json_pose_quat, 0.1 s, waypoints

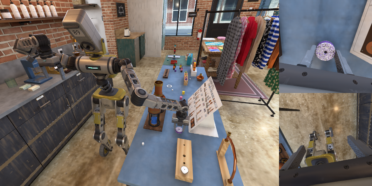R 315 -134 436, 0 0 -100, 0 -100 0, 110. L 172 631 24, -8 1 -100, 9 100 0, 49. Base. Camera 909 559 751, -82 -23 -51, -25 97 -4
{"right": {"position": [0.315, -0.134, 0.436], "rotation": [0.001, -1.000, 0.000, 0.000], "gripper": 0.110}, "left": {"position": [0.172, 0.631, 0.024], "rotation": [0.038, -0.045, -0.998, -0.001], "gripper": 0.049}, "base": [0.000, 0.000, 0.000]}

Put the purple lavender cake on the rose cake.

{"right": {"position": [0.315, -0.135, 0.435]}, "left": {"position": [0.171, 0.630, 0.048], "gripper": 0.046}}
